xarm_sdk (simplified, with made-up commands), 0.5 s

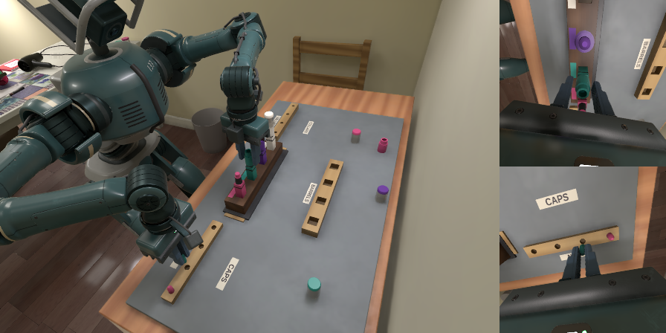R 429 -314 74, -1 0 -100, 0 -100 0, 10. L 459 -32 125, -1 1 -100, 98 -20 -1, 34. Base. Camera 752 -512 604, -39 63 -67, 89 43 -11
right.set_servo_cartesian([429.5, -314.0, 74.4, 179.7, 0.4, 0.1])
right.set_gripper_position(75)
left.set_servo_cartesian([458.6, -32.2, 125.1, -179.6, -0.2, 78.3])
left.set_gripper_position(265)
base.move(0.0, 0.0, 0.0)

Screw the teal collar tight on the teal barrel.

right.set_servo_cartesian([429.6, -314.0, 74.6, 179.7, 0.4, 0.1])
right.set_gripper_position(0)
left.set_servo_cartesian([458.9, -31.9, 125.5, -179.8, -0.4, 137.3])
base.move(-0.1, 0.1, 0.0)
